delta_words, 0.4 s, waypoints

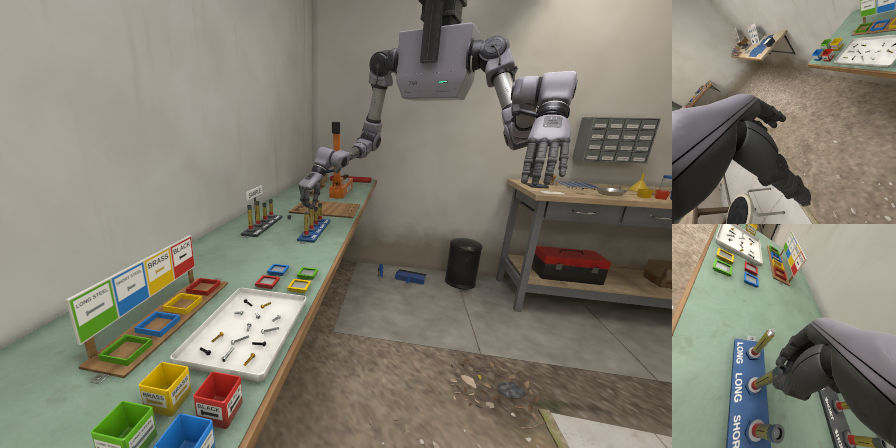R -98 346 1327, 2 100 0, -68 1 -73, 11, tips 15 35 124, 22 62 125, 5 59 124, -12 43 56, -28 40 51. L 459 111 741, 0 100 0, 53 0 85, 96, tips 15 12 123, 26 -105 124, 5 -106 125, -16 -106 122, -40 -102 103. Base. Camera 464, 1 31 95, 100 -2 0

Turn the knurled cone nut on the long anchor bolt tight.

R right 1 near 2 tipaway 1 cw 54 tipleft 1 close 11t502516494i499490497m500493497r500500500l500499501 L right 0t500500500
